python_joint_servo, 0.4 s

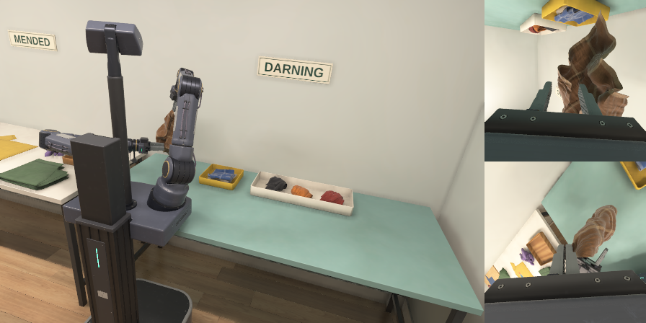R joints -45 29 -19 71 6 64 60, 515 49 435, 28 41 -87, -49 -71 -50, 2. L joints 76 73 72 129 25 7 54, 437 90 234, 50 -86 -7, 86 50 0, 46. Torso joints 558. Base. Camera -981 -722 861, 89 22 -40, 27 -96 8
right.servo_j([-0.792, 0.508, -0.333, 1.246, 0.108, 1.115, 1.042])
right.gripper.move(0.002)
left.servo_j([1.321, 1.276, 1.264, 2.252, 0.444, 0.128, 0.935])
left.gripper.move(0.046)
torso.move(0.558)
base.move(0.000, 0.000, 0.000)

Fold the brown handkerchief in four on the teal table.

right.gripper.move(0.003)
left.servo_j([1.232, 1.327, 1.267, 2.228, 0.449, 0.045, 0.929])
